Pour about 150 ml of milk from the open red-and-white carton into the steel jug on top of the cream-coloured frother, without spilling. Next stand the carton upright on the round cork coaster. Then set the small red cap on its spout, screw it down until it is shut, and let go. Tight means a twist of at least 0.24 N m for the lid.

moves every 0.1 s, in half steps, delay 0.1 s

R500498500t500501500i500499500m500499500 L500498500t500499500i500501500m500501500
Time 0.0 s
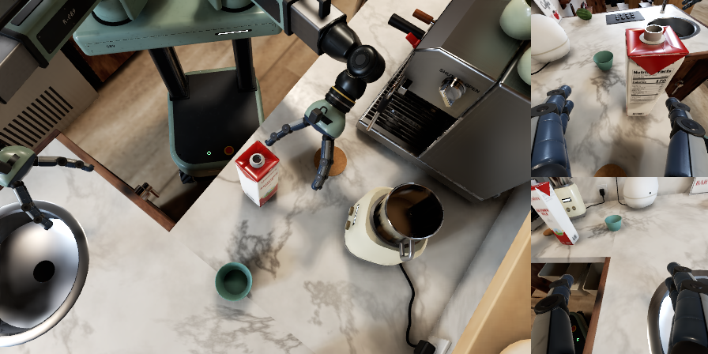C572 R385684300575552460449507414126t500425646i512574647m488574647e349654348 L512680318445557439431511572126t500575645i512426647m488426647e531648375

R504496502497498501500t500512500i500488500m500488500 L500498500499502497500t500488500i500512500m500512500
R508494502494494504500 L502498501497504492500
R518490504488490507500t500511499i500489499m500489499 L501498503495510484500t500489500i500511500m500511500
R528486507481484511500t500507499i500490499m500490499 L501500507492514476500t500495501i500503501m500503501
R539480512473478514500t500506500i500496500m500496500 L500502509491520469500t500501500i500502500m500502500
R547478514468474515500t500506500i500495500m500495500 L501504512489522463500t500501500
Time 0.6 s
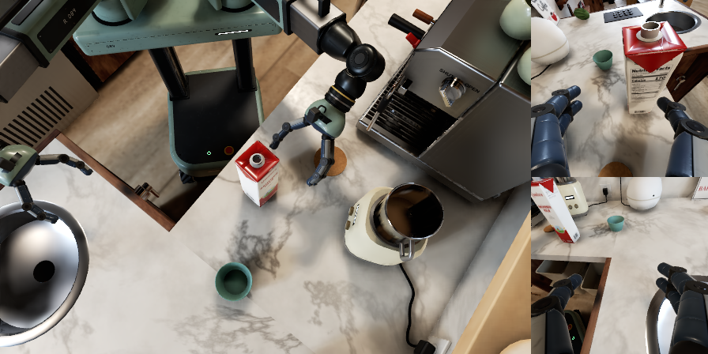C572 R387683300575552460452501412103t500439645i512559647m488559647e351653348 L512680318446559440435517574107t500562646i512439647m488439647e530647375

R551476514464472518500t500502502i500494501m500494501 L502504514488526461500t500499499i500501499m500501499
R553474515464470518500t500500499i500498500m500498500 L504504515487526458500t500490501i500507501m500507501
R553474515464470518500t500501500 L505502516487528458500t500499500i500501500m500501500
R554474518464470518500t500509500i500493500m500493500 L509502518487528458500i500499500m500499500
R552474517462470519500t500501500i500500499m500500499 L511502519489530459500t500504499
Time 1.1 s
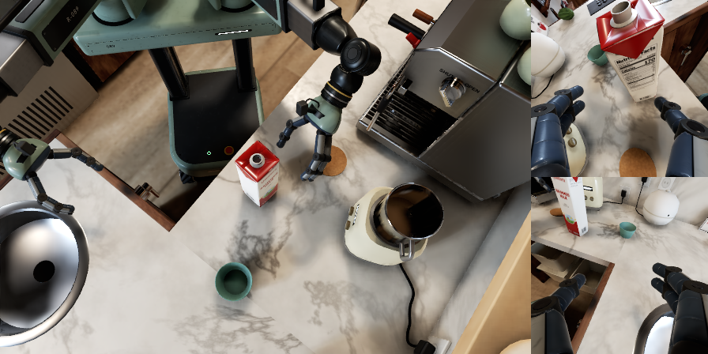C572 R397679303576552462470477407094t500443646i512554647m488554647e358650350 L512681321453567443455537581098t500558647i512443647m488443647e527644376

R554474518462470519500i500501500m500501500 L513502520489530459500
R552474517462470519500 L514502520488530461500
R553476515463470517500 L516502521486532460500
R552476517463470517500 L518502522485532462500
R554476518463470517500 L518500522485534462500
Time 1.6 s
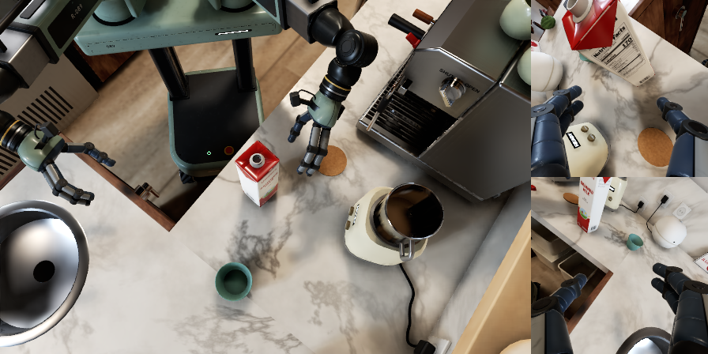C572 R407674306577553464493451413092t500444646i512554647m488554647e366646352 L515682325461574446483553583105t500562646i512440647m488440647e525642378

R554476518463470517500 L518500522486534464500
R554476518463470517500 L518500522485536466500
R552474517463470517500 L516500521485536466500
R551474518463468517500 L514498520485538466500
R551476518463470517500 L512498521485538466500
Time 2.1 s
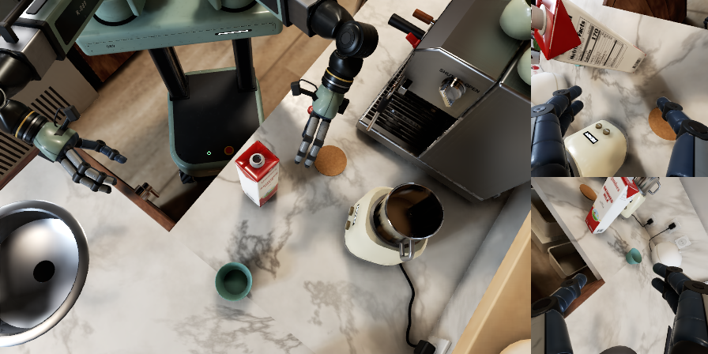C572 R417670310578553466516432429092t500444646i512554647m488554647e374642354 L519682329467577446516561578105t500562646i512440647m488440647e525641381

R551476518463470517500 L510498521485538468500
R551476518463470517500 L508498520485538468500
R551476518463470517500 L507498517486538469500
R551476518463470517500 L504496515487538467500
R550476520461470516500 L500496513490538466500
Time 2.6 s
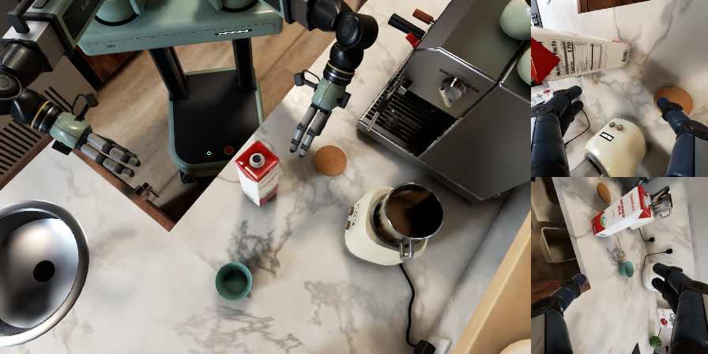C572 R427665313578555469537420453092t500444646i512554647m488554647e382639356 L521682333470579446548561563105t500562646i512440647m488440647e524640385

R550476520461470516500 L495494511490538466500
R550476520461470516500 L491492509490538466500
R550476520463470517500 L489492508490540466500
R548476519463470517500 L488492507493540465500
R548476519463470517500 L484492505492540467500
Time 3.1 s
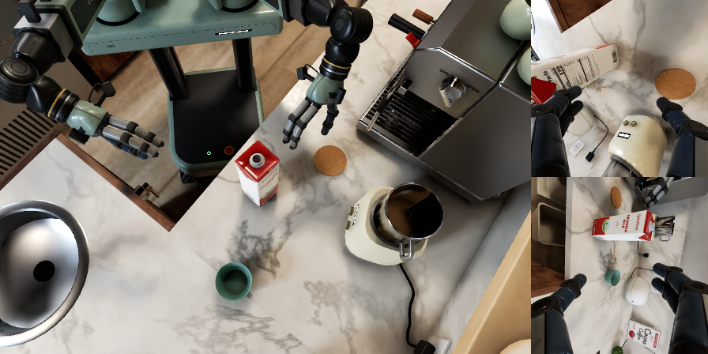C572 R437661317578556470553417483092t500444646i512554647m488554647e389635359 L520681335475581447574551544105t500562646i512440647m488440647e522638386

R548476519461470516500 L483490503492540467500
R550476520461470516500 L479490501491540469500
R550476520461470516500 L480492499492542471500
R549476522462470515500 L479494498490544475500
R549478522463470515500 L477496497488546479500
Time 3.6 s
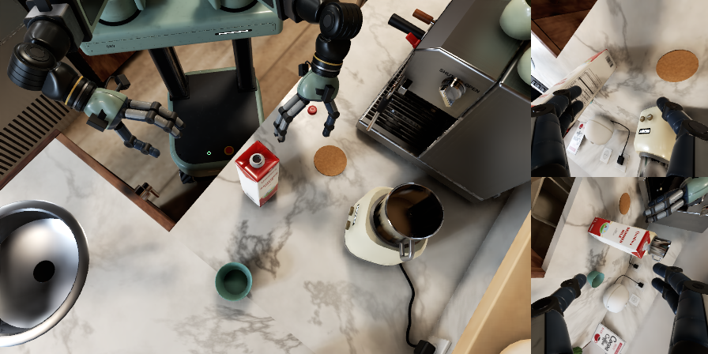C572 R446657321577557471562423515092t500444646i512554647m488554647e397631362 L517680336479583449592535518105t500562646i512440647m488440647e517636387

R546478520463472515500 L478498496486546482500
R542478519466474515500 L478500496486546484500
R535482515472478511500 L480502495484548488500
R526486511479482507500 L481504493480548490500
R518490509487488505500 L483504494478546494500
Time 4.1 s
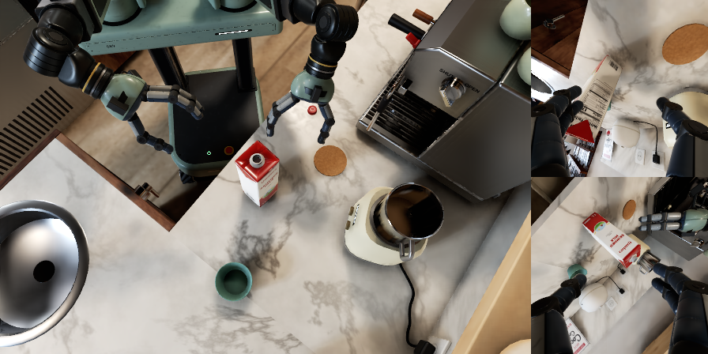C572 R455653325576558471564437544092t500444646i512554647m488554647e404627365 L513680335474582449596523487105t500562646i512440647m488440647e516637386

L484504492475546497500
L486504493472544497500
L487504491470544501500
L487504489468540502500
L490504488465538503500
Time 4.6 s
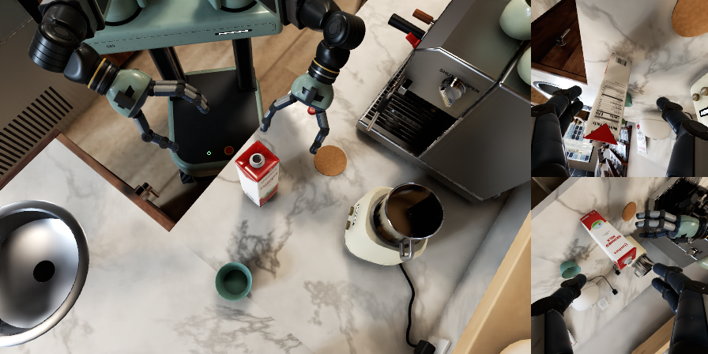C572 R457652326577558472563441550092t500444646i512554647m488554647e406627365 L509680333460574447588515455105t500562646i512440647m488440647e520641386

L489506486465534503500
L490508484465530503500
L487512480470524501500
L484516479477518502500
L486516482
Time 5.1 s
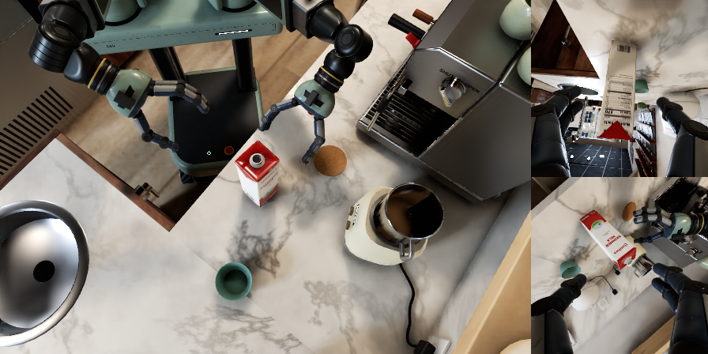C572 R457652326577558472563441550092t500444646i512554647m488554647e406627365 L507682331446561442575504434105t500562646i512440647m488440647e525648386

L490510488
hold
hold
L498500499
hold
Lt500498500
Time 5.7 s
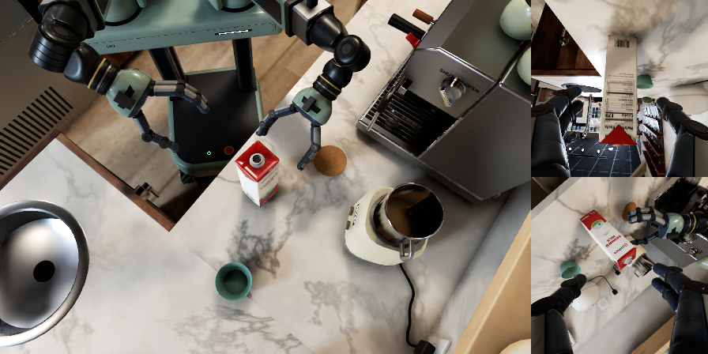C572 R457652326577558472563441550092t500444646i512554647m488554647e406627365 L505684328443557441572500431105t500562646i512440647m488440647e525652384

L494506495t500493500i500509500m500509500
L487514487t500494500
L474530472i500504500m500504500
L460544458498498499500i500503500m500503500
L450552447t500499500
L442554440t500498500
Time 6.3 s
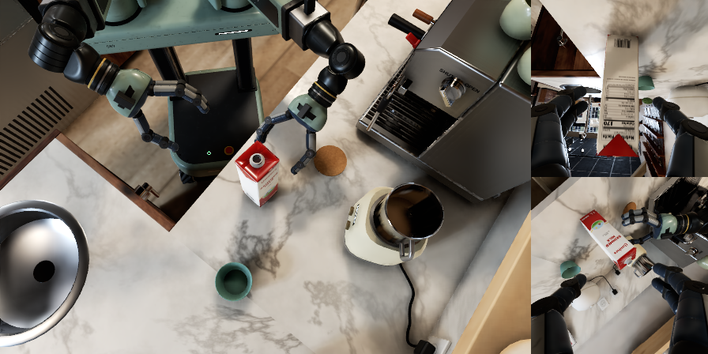C572 R457652326577558472563441550092t500444646i512554647m488554647e406627365 L502688325443557441572500431092t500556646i512447647m488447647e523655381

L445544444t500501500i500499500m500499500
L452530452t500494500i500504500m500504500
L468518466t500499500i500499500m500499500
Lt500493500i500505500m500505500
Lt500501500i500500499m500500499
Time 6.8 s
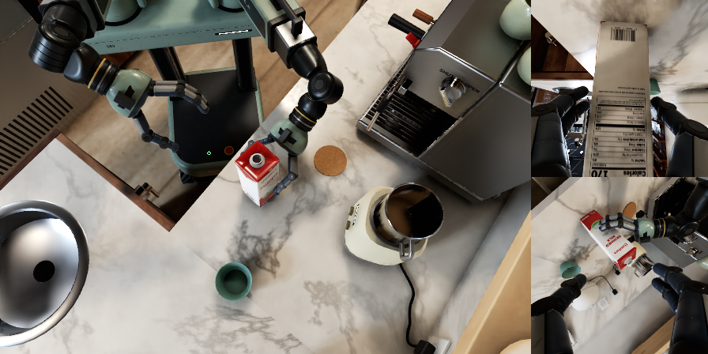C572 R457652326577558472563441550092t500444646i512554647m488554647e406627365 L493696315444557440573500431086t500552646i512450647m488450647e516661374

Lt500500499
Lt500502500i500498500m500498500
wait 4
L500496500
hold
hold
hold
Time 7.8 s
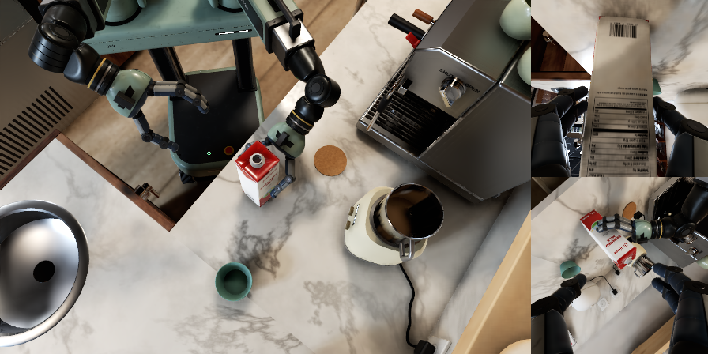C572 R457652326577558472563441550092t500444646i512554647m488554647e406627365 L492696314444557440573500431087t500553646i512449647m488449647e515661373

Lt500497500i500501500m500501500
Lt500493500i500505500m500505500
Lt500494500
Li500505500m500505500
Lt500499500i500505500m500505500
Li500505500m500505500
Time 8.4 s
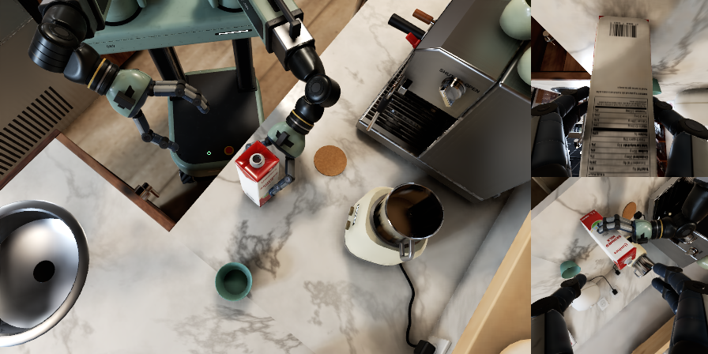C572 R457652326577558472563441550092t500444646i512554647m488554647e406627365 L492696314444557440573500431076t500547646i512454647m488454647e515661373

Lt500504500i500505500m500505500
Li500505500m500505500
Li500505500m500505500
Li500505500m500505500
Lt500495500i500502500m500502500
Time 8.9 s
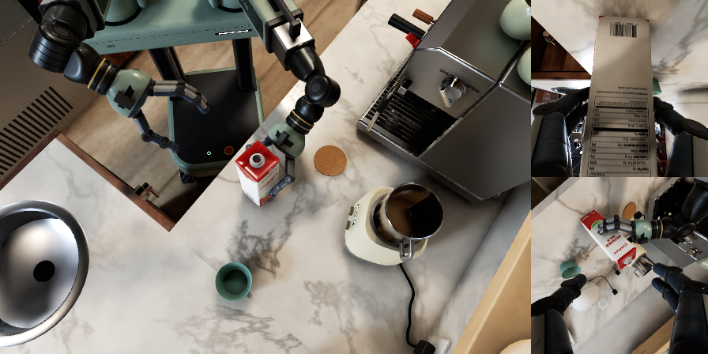C572 R457652326577558472563441550092t500444646i512554647m488554647e406627365 L492696314444557440573500431074t500550646i512460647m488460647e515661373

Lt500486499i500508499m500508499
Lt500475497i500516497m500516497
Lt500472495i500521496m500521496
hold
Lt500472494i500525495m500525495
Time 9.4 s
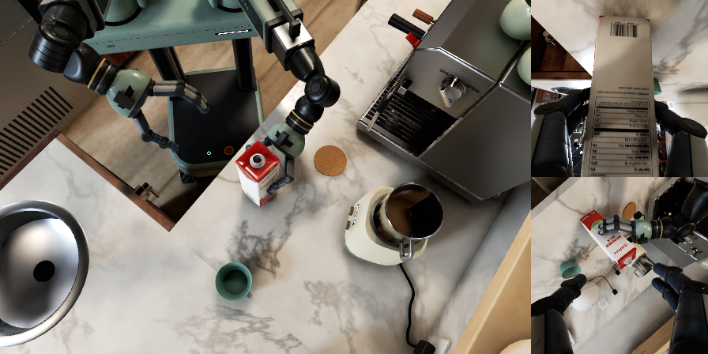C572 R457652326577558472563441550092t500444646i512554647m488554647e406627365 L492696314444557440573500431063t500542645i512462646m488462646e515661373

L500498500
hold
hold
L504482497
L505464494501496503500
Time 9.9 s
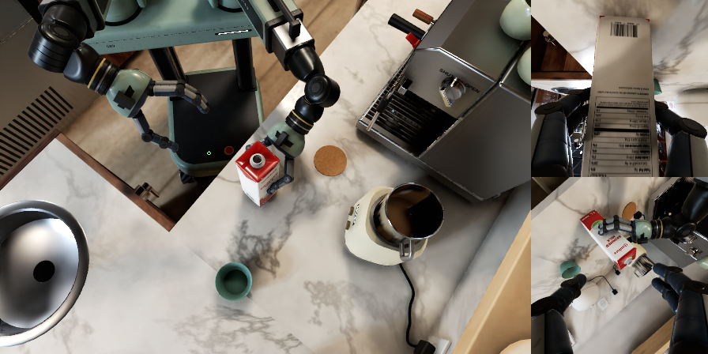C572 R457652326577558472563441550092t500444646i512554647m488554647e406627365 L492696314444557440573500431062t500542645i512462646m488462646e515661373

L512438486502488505500
L515418478502478510500
L524412469504468515500
L529420463504460520500
L535432457502456523500
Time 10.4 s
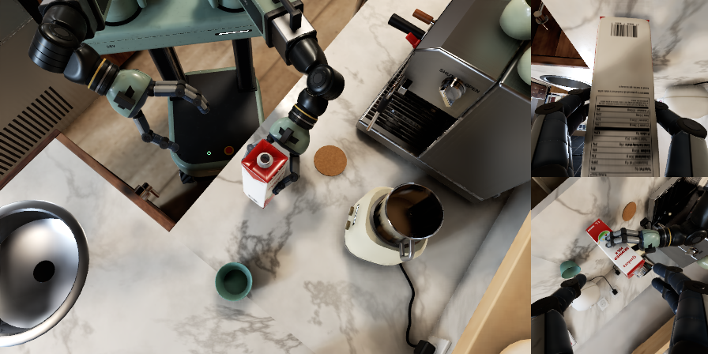C572 R457652326577558472563441550092t500444646i512554647m488554647e406627365 L495685310448556435580505440062t500542645i512463646m488463646e515654372

L538442454501454525500
L541446453501452525500
L543446450501452525500
L545444449501452525500
L547442445501454525500
